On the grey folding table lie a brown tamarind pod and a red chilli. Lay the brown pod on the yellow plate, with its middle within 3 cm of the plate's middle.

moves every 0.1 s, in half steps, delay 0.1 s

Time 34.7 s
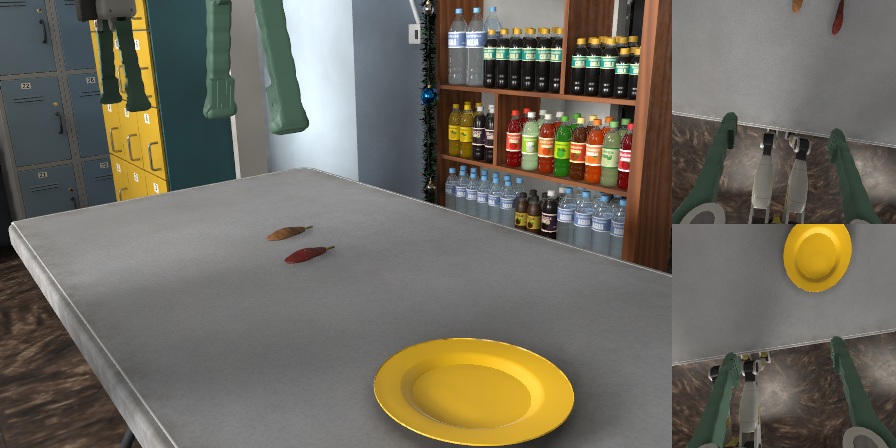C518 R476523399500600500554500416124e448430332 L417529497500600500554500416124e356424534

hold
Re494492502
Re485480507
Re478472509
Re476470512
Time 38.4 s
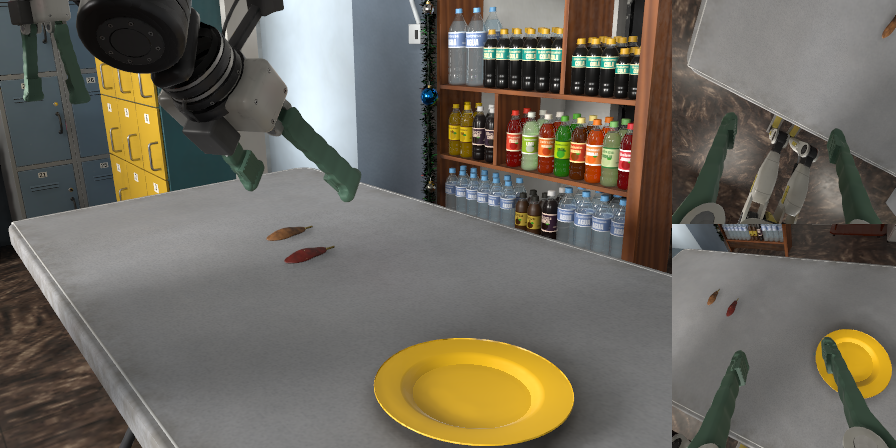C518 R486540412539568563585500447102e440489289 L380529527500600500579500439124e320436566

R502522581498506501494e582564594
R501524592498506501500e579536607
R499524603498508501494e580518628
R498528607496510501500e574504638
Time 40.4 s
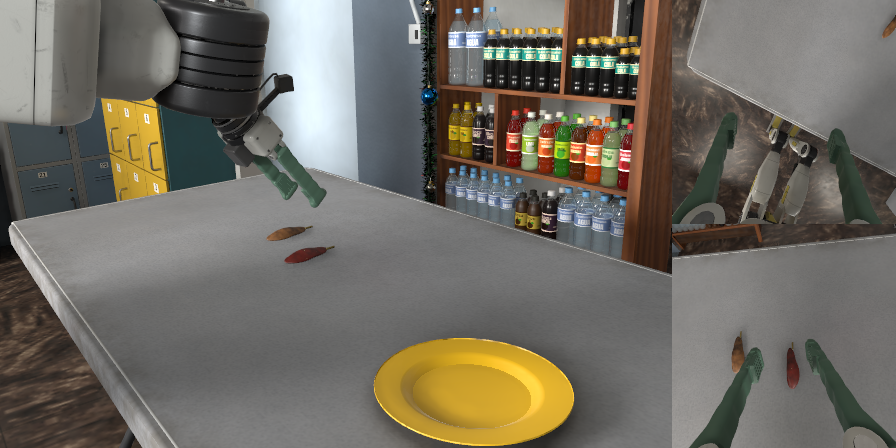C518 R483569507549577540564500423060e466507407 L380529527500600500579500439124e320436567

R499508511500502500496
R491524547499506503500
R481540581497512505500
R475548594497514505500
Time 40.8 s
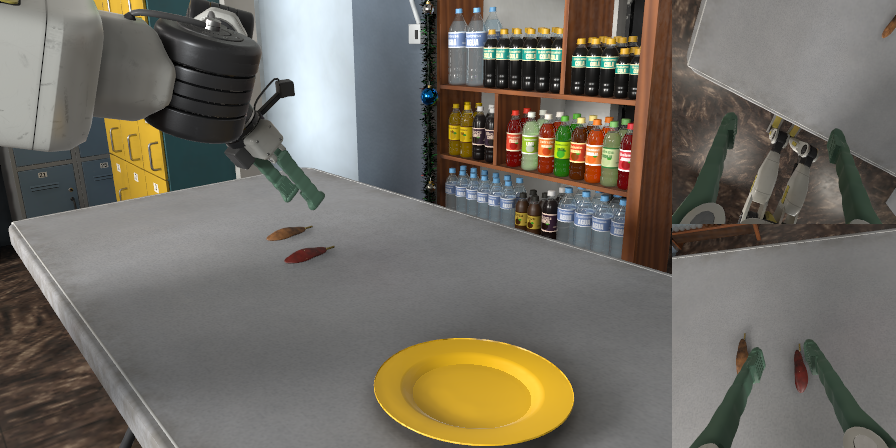C518 R482573514549578538561500421056e463513411 L380529527500600500579500439124e320436566

R471550589497512505500
R472548572497510503500
R475540554499510503500
R478530538501506502500
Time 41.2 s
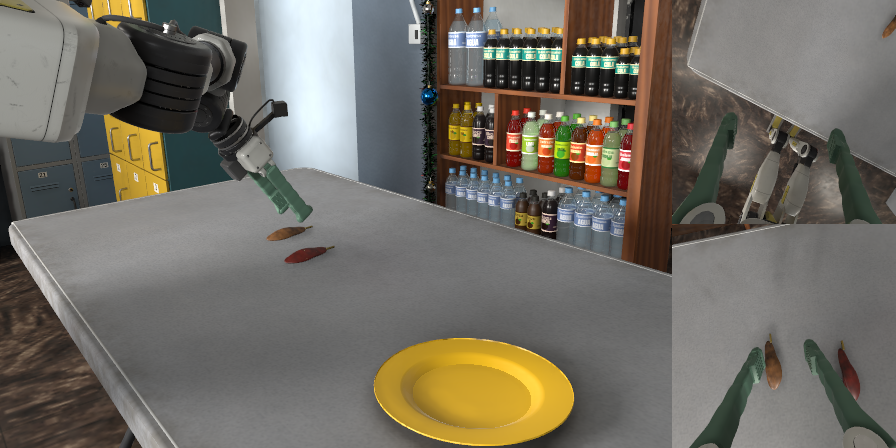C518 R476583531549581531554499416056e447513432 L380529527500600500579500439124e320436566

R485522526501504502500
R493512513
hold
hold
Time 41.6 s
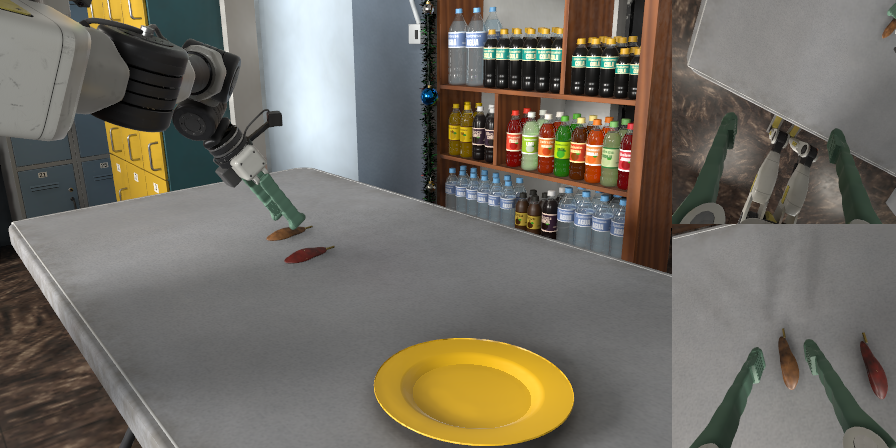C518 R474587536549582529551500414056e439514439 L380529527500600500579500439124e320436566

R500500500500500500490
R500504500
R499506498500502500500
R501510496500504500500
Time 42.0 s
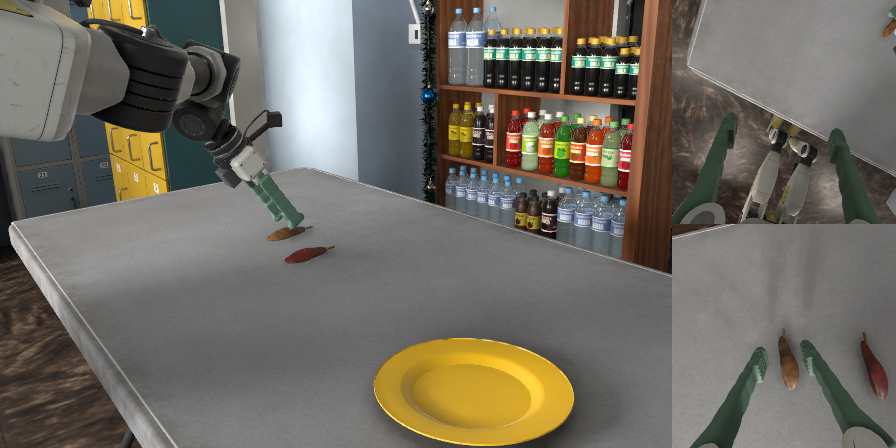C518 R474588536549582529551500414046e439514439 L380529527500600500579500439124e320436566

R501512497500506500500
R501512497
R499510498500502500500
R499510498500502500500
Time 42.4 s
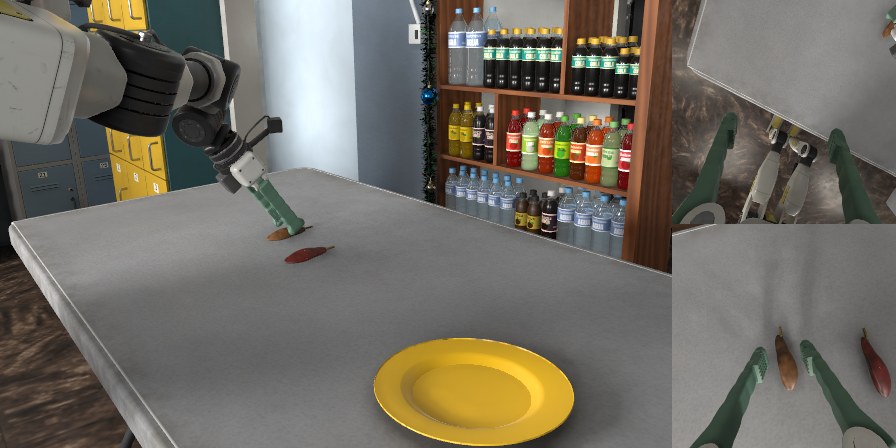C518 R474590535550582527548500412046e438515439 L380529527500600500579500439124e320436566

R500510500
R500510500
R498510501
R500508500
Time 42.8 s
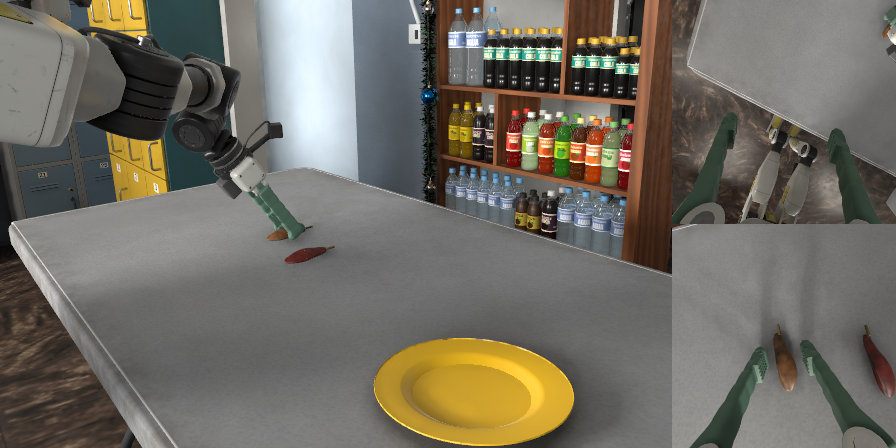C518 R474593535551582527547500412046e437516439 L380529527500600500579500439124e320436566

R500508500
R500510500
R500500500
hold
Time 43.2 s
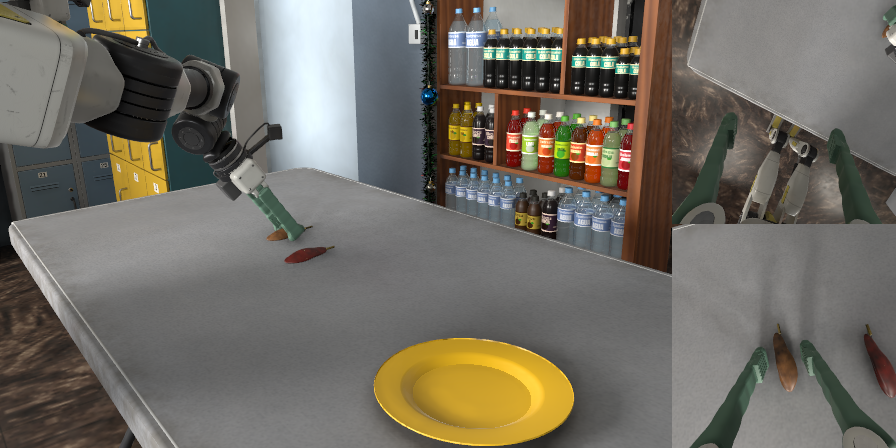C518 R474593535551582527547500412045e437517439 L380529527500600500579500439124e320436566

hold
hold
hold
hold
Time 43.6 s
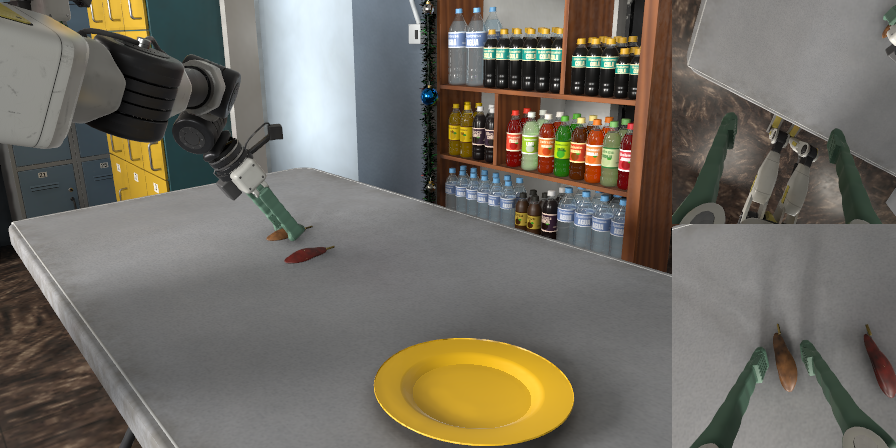C518 R474593535550582527547500412046e437517439 L380529527500600500579500439124e320436567

R500502500500500500481
hold
hold
hold
hold
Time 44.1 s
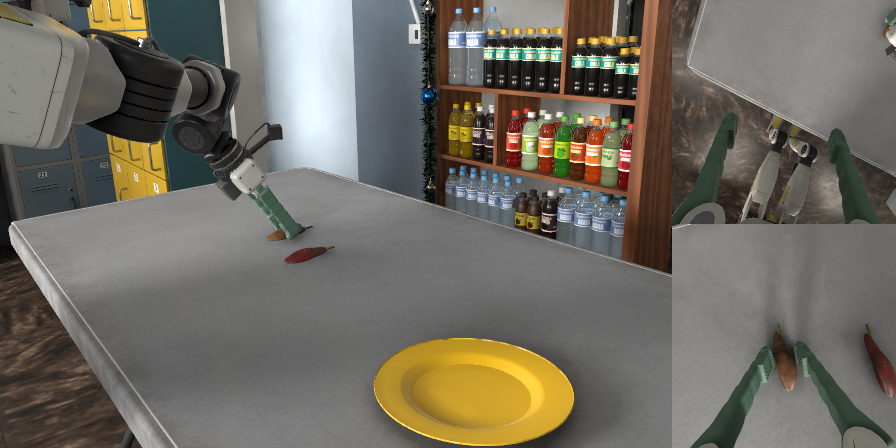C518 R474593535550582527547500412026e437517439 L380529527500600500579500439124e320436566

hold
R500500500500500500492
hold
R500502500
hold
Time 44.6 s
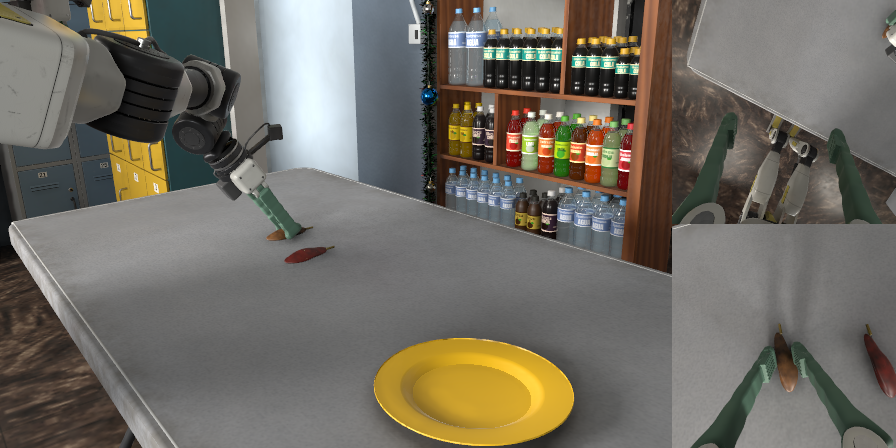C518 R474593535551582527547500412020e437517439 L380529527500600500579500439124e320436566

R500504500500500500495
hold
hold
R500506500
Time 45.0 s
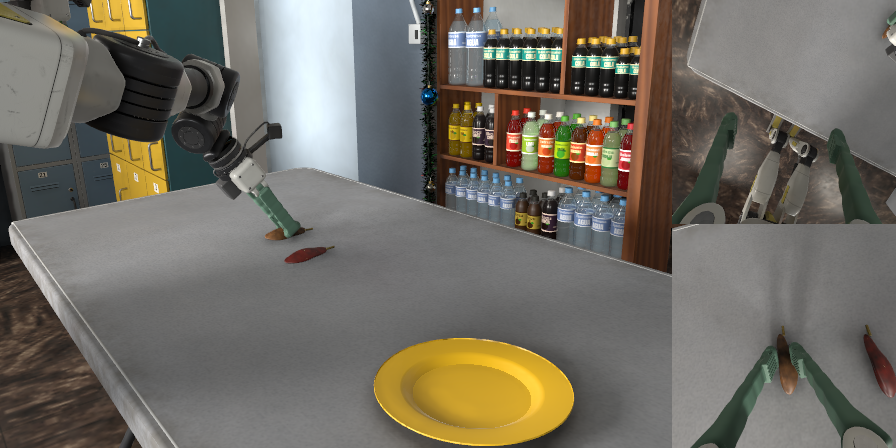C518 R474592535551582527547500412016e437517439 L380529527500600500579500439124e320436567

R502506499500500500492
R502504499
hold
hold
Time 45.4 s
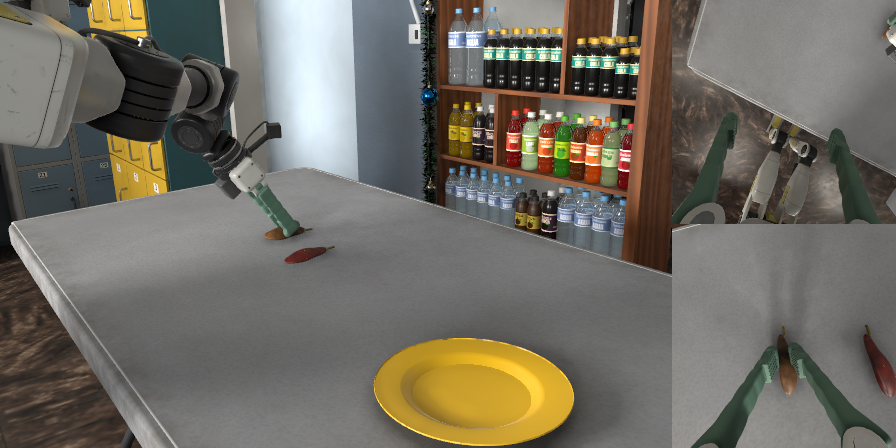C518 R474592535551582527548500412014e437516439 L380529527500600500579500439124e320436567

hold
hold
R501492497
R505474494
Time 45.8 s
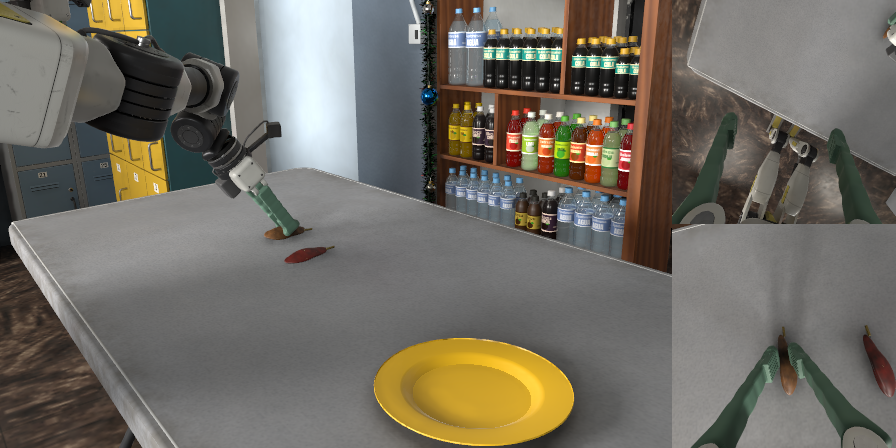C518 R474592535551581527548500412013e437516439 L380529527500600500579500439124e320436566

R509456482
R515444466
R524450442
R534462422501502502506e561500441
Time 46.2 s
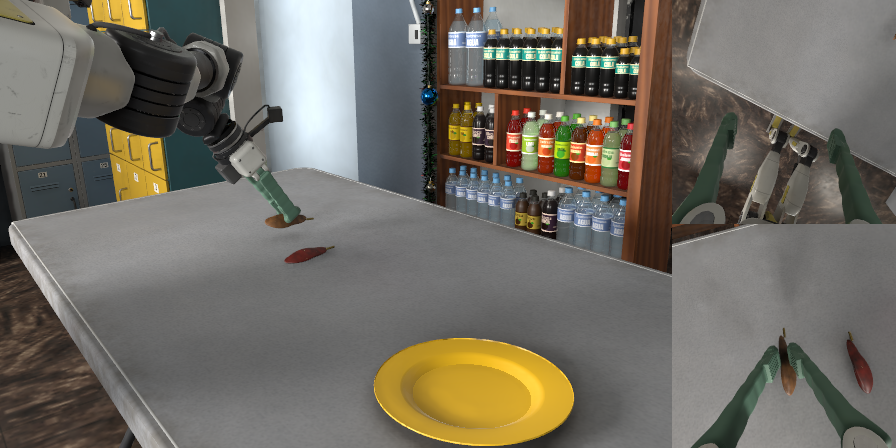C518 R475583531551582528548500412011e443514436 L380529527500600500579499439124e320436567

R542476407
R543484403498500501500
R543492403e558492423
R543498403e560470418
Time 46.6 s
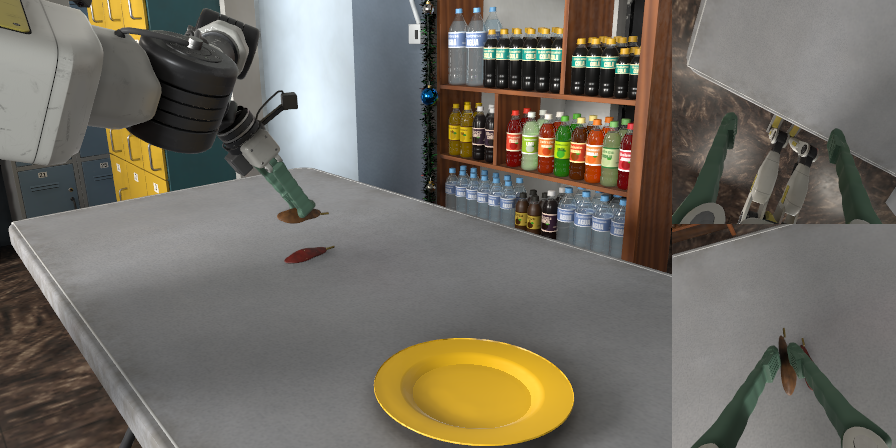C518 R483577512550582528548501412011e456517419 L380529527500600500579499439124e320436567

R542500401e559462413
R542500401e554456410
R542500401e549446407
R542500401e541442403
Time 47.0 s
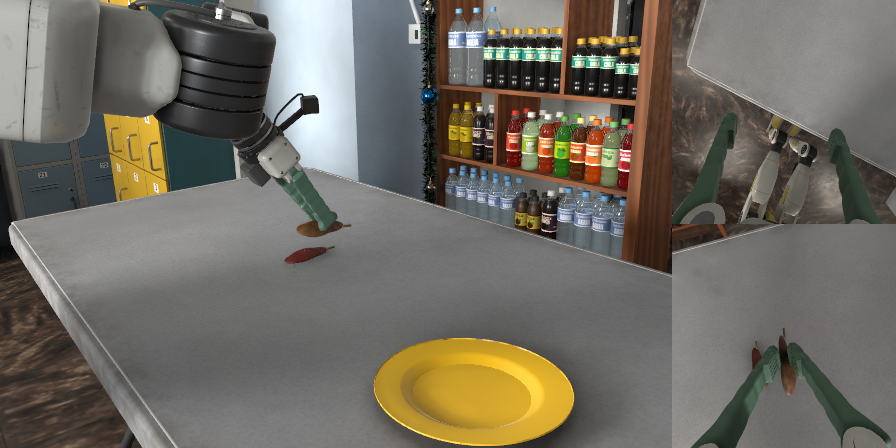C518 R492577491551581528548500412011e469510400 L380529527500600500579499439124e320436567

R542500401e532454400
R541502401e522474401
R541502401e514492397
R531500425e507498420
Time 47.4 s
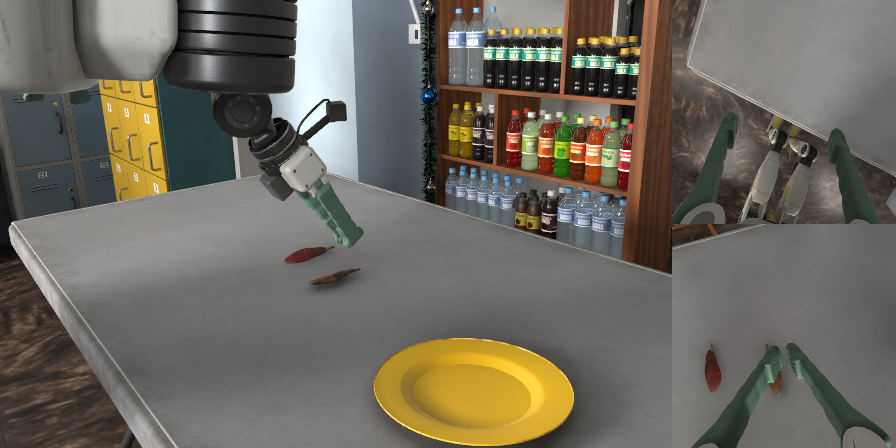C518 R501577468551582528547500412007e476500377 L380529527500600500579499439124e320436567

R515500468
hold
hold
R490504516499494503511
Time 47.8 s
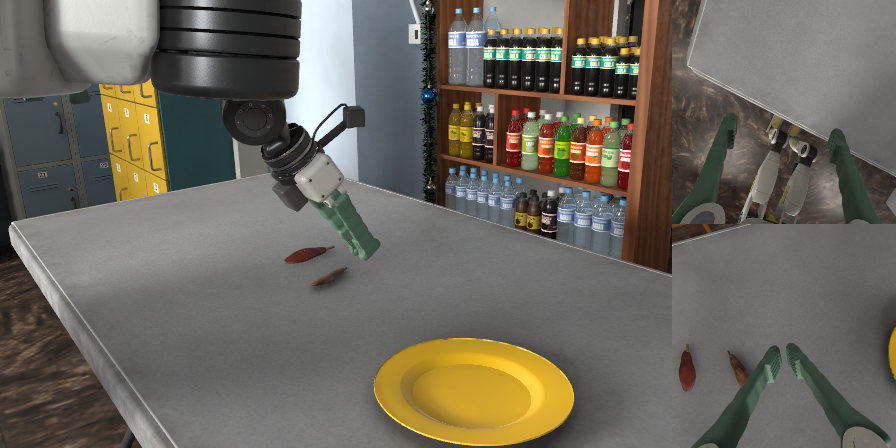C518 R505577459550582528548500412007e477500367 L380529527500600500579500439124e320436567

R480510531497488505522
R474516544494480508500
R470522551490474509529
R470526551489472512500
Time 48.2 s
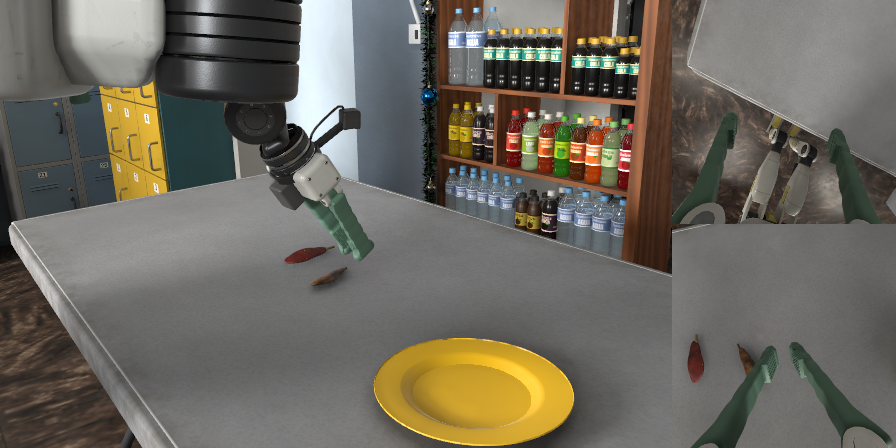C518 R501579465545584530555500417024e476501371 L380529527500600500579500439124e320436566

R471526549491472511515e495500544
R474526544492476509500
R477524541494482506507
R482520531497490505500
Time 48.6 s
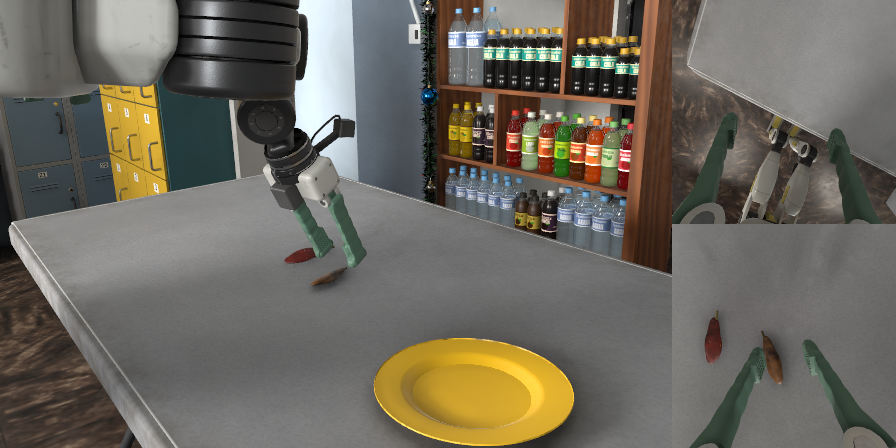C518 R495584476532590531571499430052e475502380 L380529527500600500579500439124e320436566

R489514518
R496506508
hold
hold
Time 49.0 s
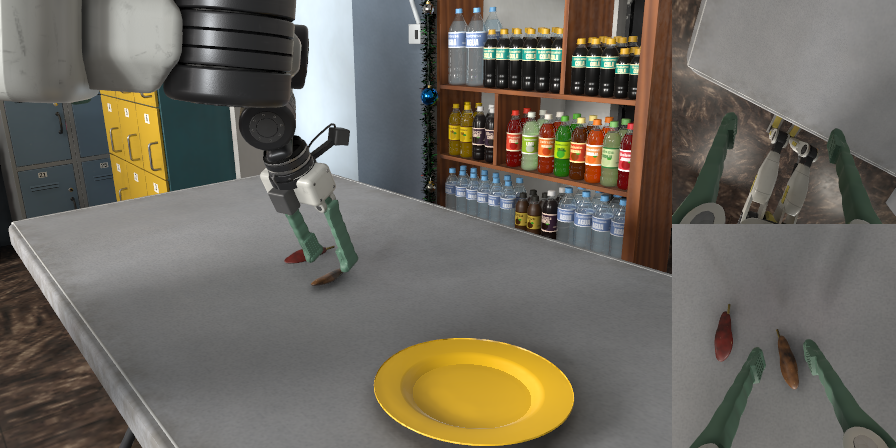C518 R493588481528591531574500433055e474504385 L380529527500600500579500439124e320436566

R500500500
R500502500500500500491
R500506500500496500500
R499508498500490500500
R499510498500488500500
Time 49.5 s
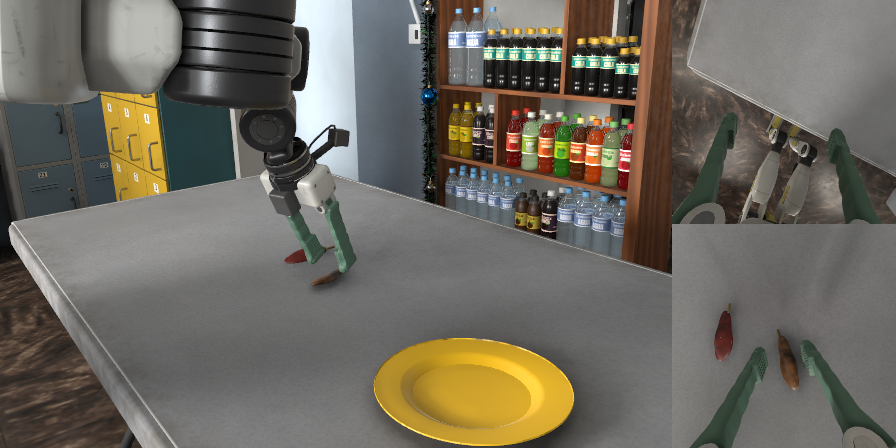C518 R493589481528591532576500435046e474504385 L380529527500600500579500439124e320436566

R499512498500490500500
R500512500500492500500
R500512500500494500500
R499512498
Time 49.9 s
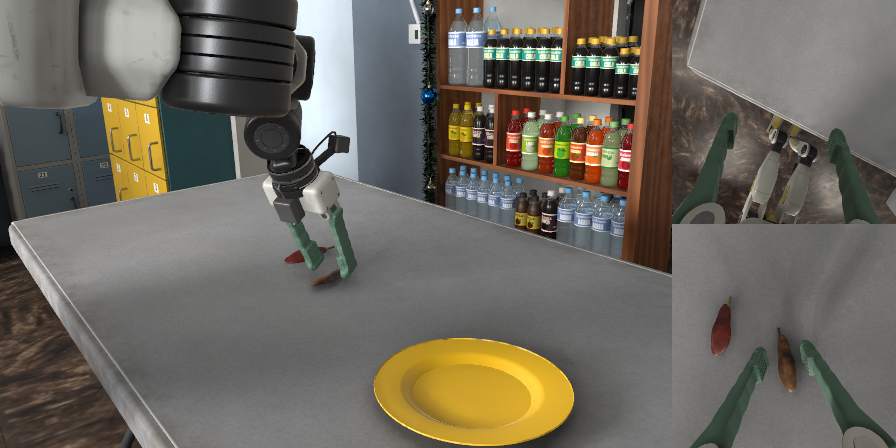C518 R493591480525591534580500440046e474505383 L380529527500600500579500439124e320436567

R500510500
R500508500
R500508500
R500508500
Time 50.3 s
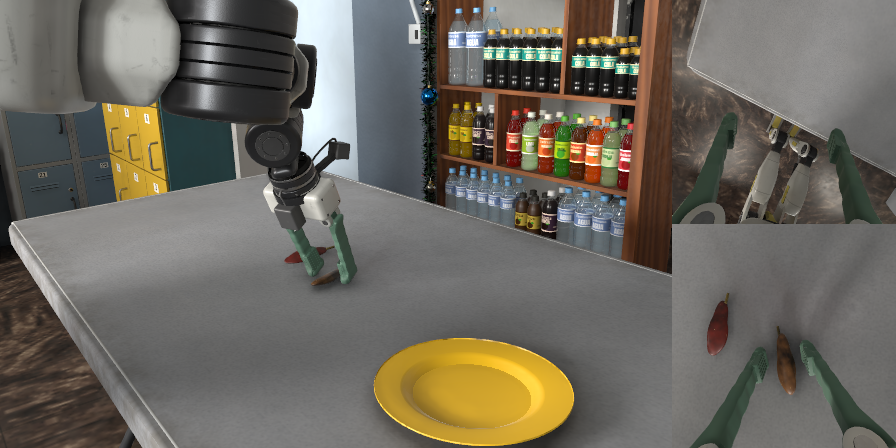C518 R493593480525591534581500441046e474506382 L380529527500600500579500439124e320436566

R500510500
R500512500
R500500500
hold
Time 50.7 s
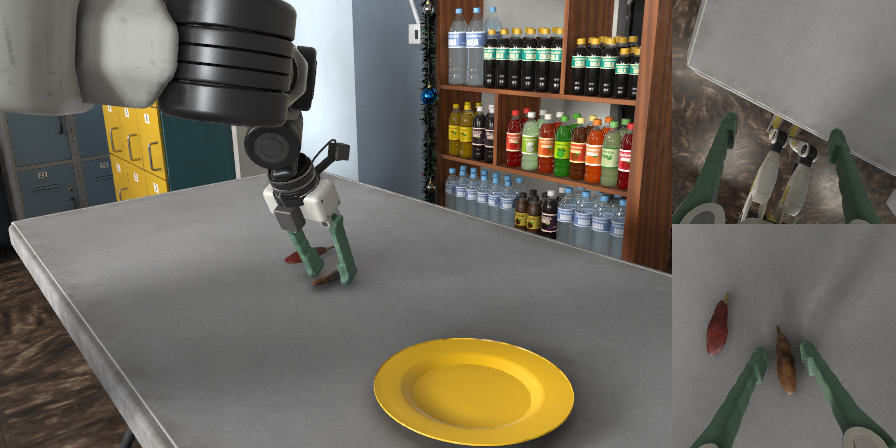C518 R493593480525591534581500441046e474507382 L380529527500600500579500439124e320436566

hold
hold
hold
hold
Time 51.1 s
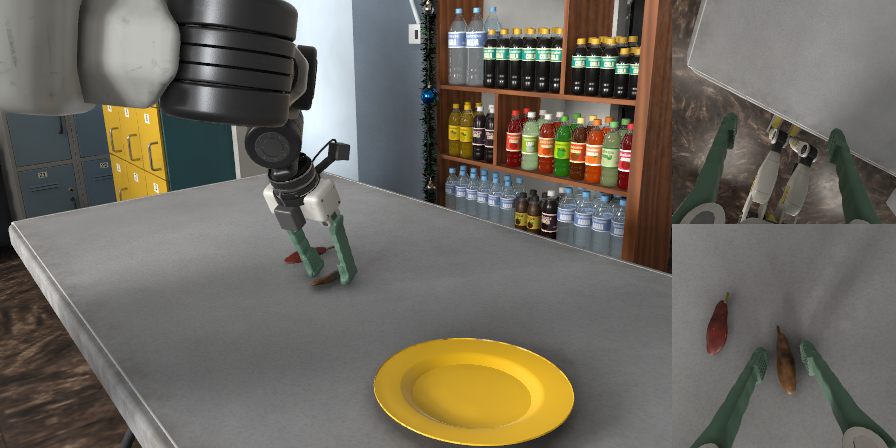C518 R493593480525591534581500441046e474507382 L380529527500600500579500439124e320436566

R500502500500500500480
hold
hold
hold
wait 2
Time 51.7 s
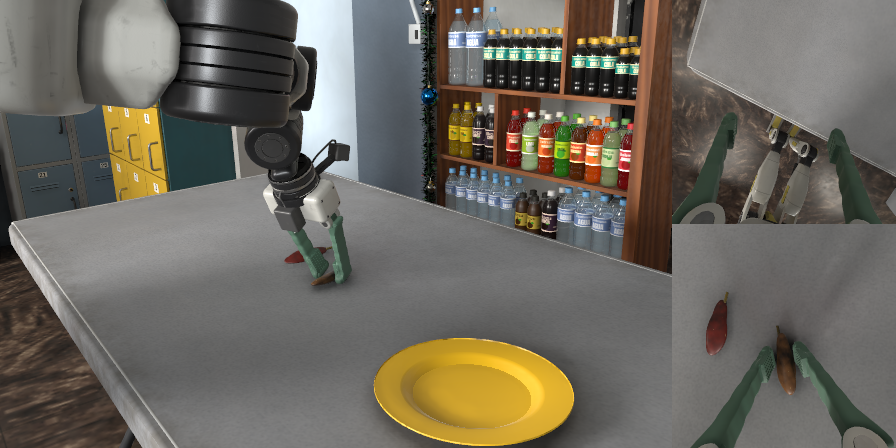C518 R493594480525591534581500441026e474507382 L380529527500600500579500439124e320436566

R501500502500500500493
hold
R500502500
hold
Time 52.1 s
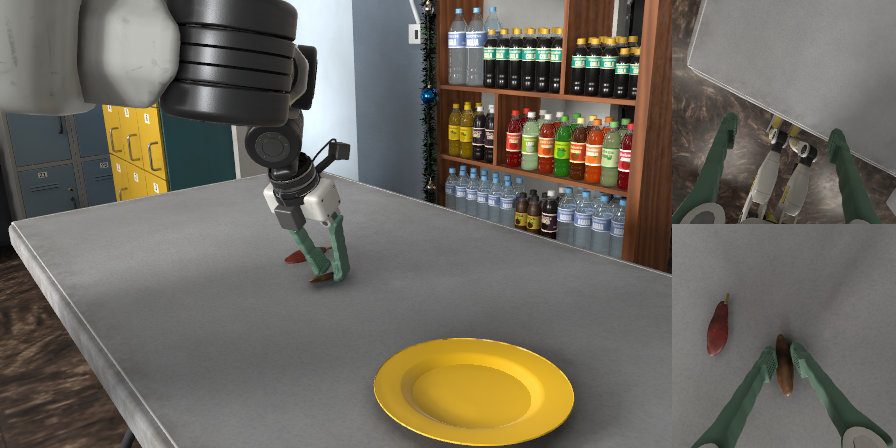C518 R493593480525591534581500441019e474507383 L380529527500600500579500439124e320436566

R500506500500500500494
hold
hold
R499506498
